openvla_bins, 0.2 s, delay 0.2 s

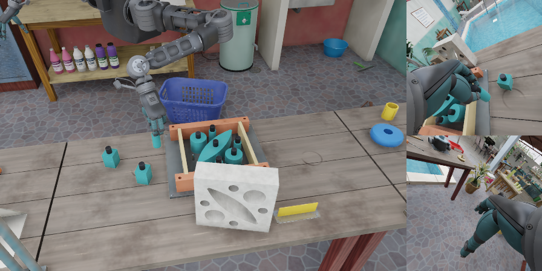R -1004 -539 1634, 2 75 66, -72 47 -51, 96, tips 15 -12 123, 21 106 124, 4 106 125, -13 107 122. L -172 -19 1084, 1 75 67, -55 -55 63, 14, tips 15 -33 124, 24 -62 125, 6 -62 125, -10 -43 56. Base. Camera 1721, -2 -75 -66

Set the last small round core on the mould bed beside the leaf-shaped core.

128 128 128 128 128 128 255 128 128 128 128 128 128 128 128 128 128 128 128 162 129 132 128 114 117 0 128 128 128 128 128 128 128 128 128 128 128 128 128 128 128
